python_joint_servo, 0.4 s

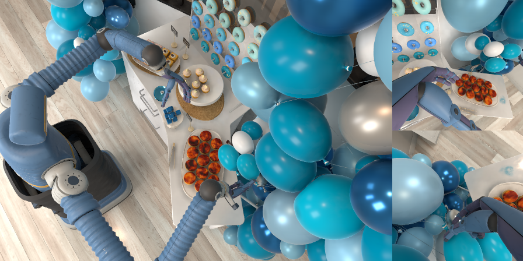R joints 66 91 -36 112 -111 77 26, 679 -696 359, 97 -18 -14, -17 -17 -97, 13, tips 16 21 145, 16 62 142, 6 37 76, -9 32 71. L joints 98 12 -54 98 84 -89 99, 613 -220 420, -39 -63 -67, -90 12 41, 116, tips 15 27 138, 23 -110 143, 6 -111 142, -11 -112 138. Torso joints 255. Camera 249 -697 1597, 28 25 -93, 81 -59 9
right.servo_j([1.156, 1.581, -0.621, 1.963, -1.945, 1.336, 0.453])
right.gripper.move(0.013)
right.move_thumb(0.016, 0.021, 0.145)
right.move_index(0.016, 0.062, 0.142)
right.move_middle(0.006, 0.037, 0.076)
right.move_ring(-0.009, 0.032, 0.071)
left.servo_j([1.705, 0.215, -0.940, 1.719, 1.464, -1.548, 1.735])
left.gripper.move(0.116)
left.move_thumb(0.015, 0.027, 0.138)
left.move_index(0.023, -0.110, 0.143)
left.move_middle(0.006, -0.111, 0.142)
left.move_ring(-0.011, -0.112, 0.138)
torso.move(0.255)

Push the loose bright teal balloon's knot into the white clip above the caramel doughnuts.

right.servo_j([1.162, 1.782, -0.663, 2.094, -1.826, 1.241, 0.492])
right.move_thumb(0.015, 0.021, 0.144)
right.move_index(0.015, 0.062, 0.142)
right.move_middle(0.007, 0.036, 0.077)
right.move_ring(-0.009, 0.032, 0.070)
left.servo_j([1.703, 0.215, -0.941, 1.718, 1.464, -1.548, 1.734])
left.move_thumb(0.016, 0.027, 0.139)
left.move_index(0.023, -0.110, 0.142)
left.move_middle(0.006, -0.110, 0.142)
